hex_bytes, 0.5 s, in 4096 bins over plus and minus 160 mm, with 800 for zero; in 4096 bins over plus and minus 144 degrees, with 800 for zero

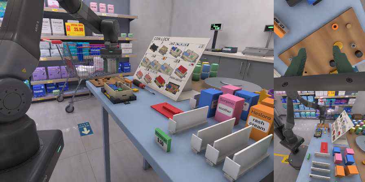R -133 189 865, 0 100 0, -100 0 -5, 49. Base. Camera 266, 1 33 94, 100 -3 0

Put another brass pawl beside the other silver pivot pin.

3D696889580080268F8EC800800800
